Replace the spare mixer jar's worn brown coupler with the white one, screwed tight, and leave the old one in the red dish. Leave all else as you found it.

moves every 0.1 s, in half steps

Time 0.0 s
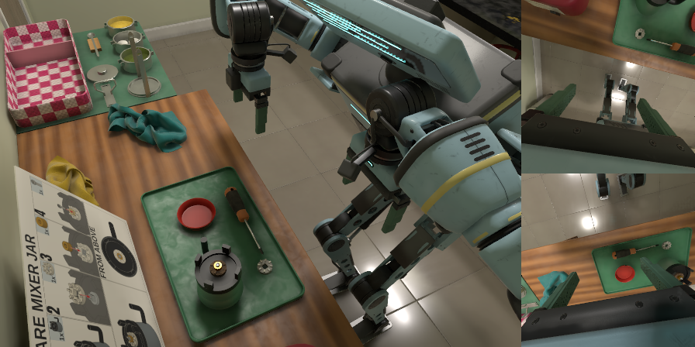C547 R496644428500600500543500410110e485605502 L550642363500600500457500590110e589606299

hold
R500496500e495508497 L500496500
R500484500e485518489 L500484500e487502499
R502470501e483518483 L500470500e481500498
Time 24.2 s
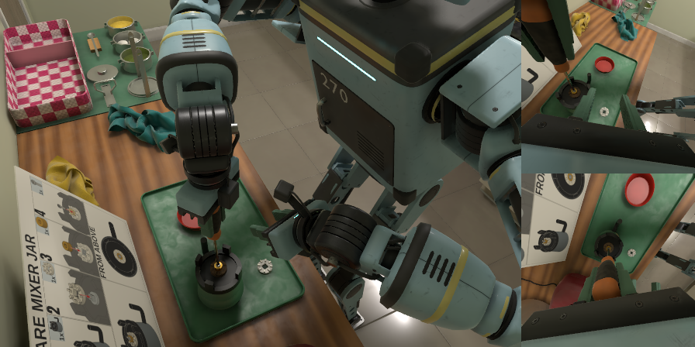C547 R483646353500600500544500590029e476578429 L505655363450565558576500565044e602620297

R500508500500450500500
R500508500502408501500
R502508501502388501500
R502508501502382501500
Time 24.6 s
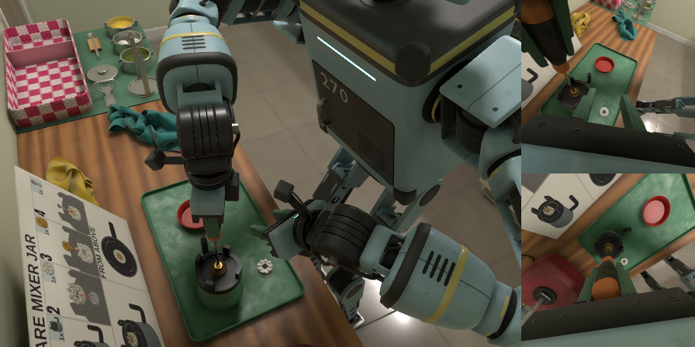C547 R483646353500600500488500599029e475580429 L505655363450565558576500565044e602620297

R501508503500382500500
R499506502500382500500
R499506502502384501500
R500506500502382501500
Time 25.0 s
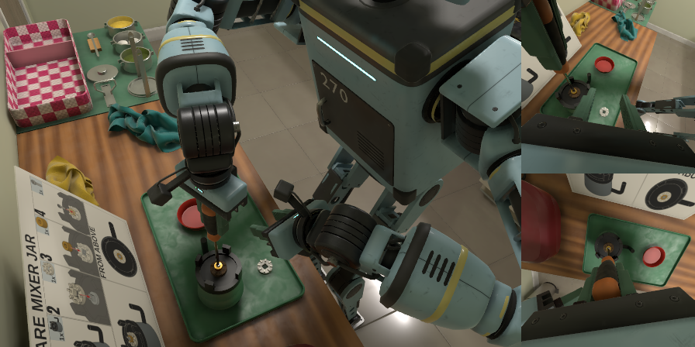C547 R483646354500600500416500554029e473584429 L505655363450565558576500565044e602620297

R500506500502384501500
R498506499500382500500
R497506501500382500500
R498506499500382500500
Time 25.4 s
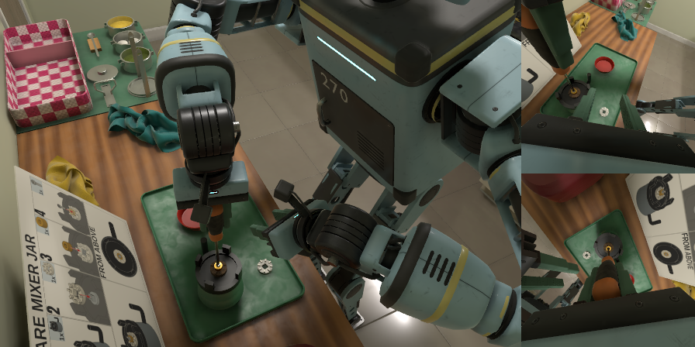C547 R483646354500600500402500481029e472587429 L505655363450565558576500565044e602620297

R498506499500382500500
R501506498500382500500e499508497
R501506498500382500500
R501506498500382500500
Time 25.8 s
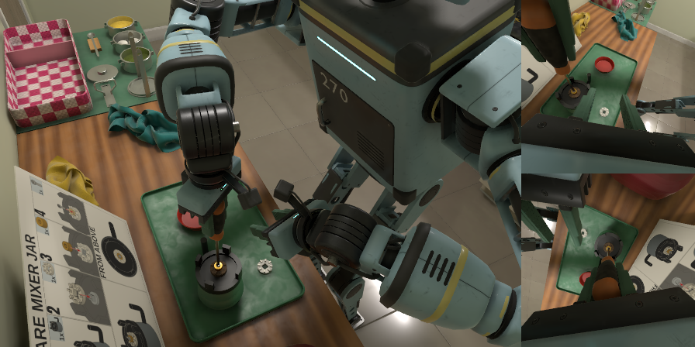C547 R483646354500600501462501407029e471589429 L505655363450565558576500565044e602620297

R501506498500382500500
R501506498500382500500
R501504498499384497500
R501504498499382497500
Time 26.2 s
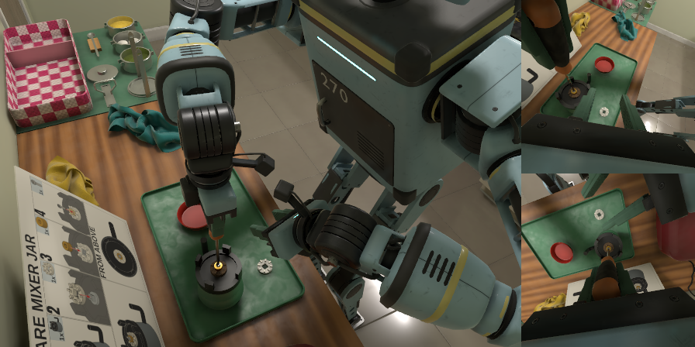C547 R483645354499600501537501407029e471591429 L505655363450565558576500565044e602620297

R503504499501382498500
R503502499500390500500
R503494499501430498500
R503486499499484497500
